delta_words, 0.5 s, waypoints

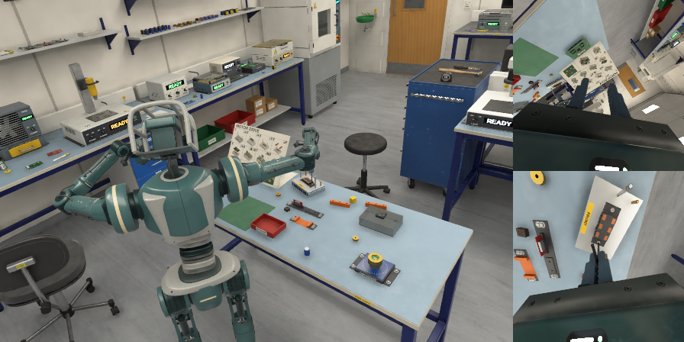R 176 973 1649, 0 100 -1, 44 0 90, 3. L -571 743 1558, 49 55 68, -27 -65 71, 36. Base. Camera 1883, -6 50 87, 99 12 0

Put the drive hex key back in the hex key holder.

R left 73 up 34 near 1 tipaway 2 cw 1 tipleft 9 close 3 L right 57 down 74 away 14 tipaway 8 ccw 3 tipleft 4 close 3 B500500500
